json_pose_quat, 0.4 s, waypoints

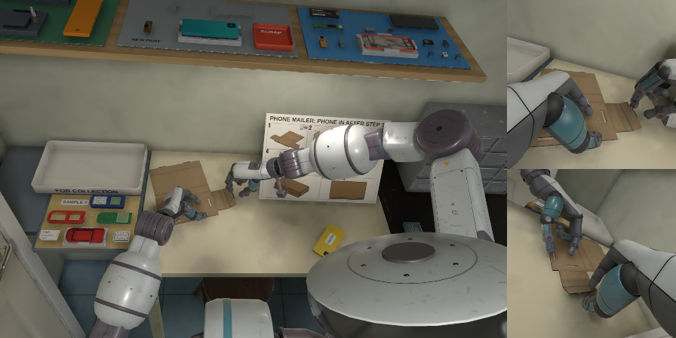R 732 152 39, 8 21 -98, 31 92 22, 8, tips 21 38 154, 23 78 155, 9 54 93. L 663 274 24, 27 -64 -72, -92 -40 2, 20, tips 21 -30 153, 22 -87 155, 9 -54 92. Base. Camera -101 236 1122, 65 -10 -75, -2 -99 11
{"right": {"position": [0.732, 0.152, 0.039], "rotation": [0.021, 0.163, 0.980, 0.109], "gripper": 0.008, "thumb": [0.021, 0.038, 0.154], "index": [0.023, 0.078, 0.155], "middle": [0.009, 0.054, 0.093]}, "left": {"position": [0.663, 0.274, 0.024], "rotation": [0.212, 0.777, -0.504, 0.311], "gripper": 0.020, "thumb": [0.021, -0.030, 0.153], "index": [0.022, -0.087, 0.155], "middle": [0.009, -0.054, 0.092]}, "base": [0.000, 0.000, 0.000]}

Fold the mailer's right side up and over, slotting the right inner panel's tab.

{"right": {"thumb": [0.022, 0.038, 0.153], "middle": [0.008, 0.054, 0.093]}, "left": {"position": [0.699, 0.234, 0.033], "rotation": [0.228, 0.754, -0.538, 0.300], "index": [0.022, -0.086, 0.155]}}
